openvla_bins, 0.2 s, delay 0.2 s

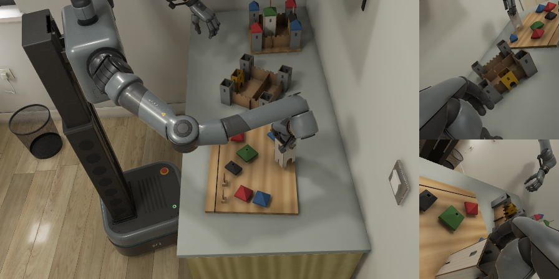R 263 2 1377, 28 50 82, -54 -62 57, 49, tips 17 14 124, 26 79 125, 6 80 125, -13 40 61. L -19 -469 1740, 9 63 77, -85 -35 38, 45, tips 17 -16 123, 26 -78 124, 6 -78 124, -15 -78 121. Base. Camera 1232, -8 -63 -77

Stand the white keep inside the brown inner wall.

128 127 127 128 128 128 89 128 129 128 128 128 128 128 128 128 128 129 127 128 128 128 128 128 128 121 128 128 128 128 128 128 128 128 128 128 128 128 128 128 128
